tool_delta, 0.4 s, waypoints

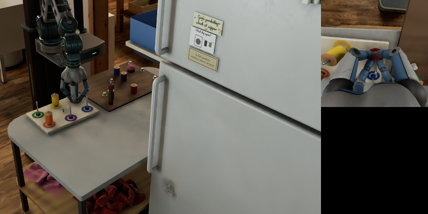R -324 952 1533, 0 100 0, 100 0 7, 20, tips 0 -18 157, 22 0 158, 0 21 157, -16 0 158. Camera 988, 4 54 84, 100 -7 0

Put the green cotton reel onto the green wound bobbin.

R503513429500500495527t500485500i511500500m500511500r484500499
